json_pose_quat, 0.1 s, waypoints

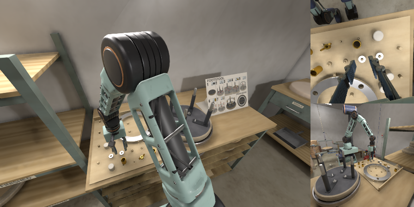R 424 177 65, 0 0 -100, -10 100 0, 42. Base. Camera 2 108 680, 75 -25 -61, -31 -95 0
{"arm": {"position": [0.424, 0.177, 0.065], "rotation": [0.001, -0.049, 0.999, 0.001], "gripper": 0.042}, "base": [0.000, 0.000, 0.000]}

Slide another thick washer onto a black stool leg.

{"arm": {"position": [0.425, 0.175, 0.051], "rotation": [0.000, -0.045, 0.999, 0.002]}, "base": [0.000, 0.001, 0.001]}
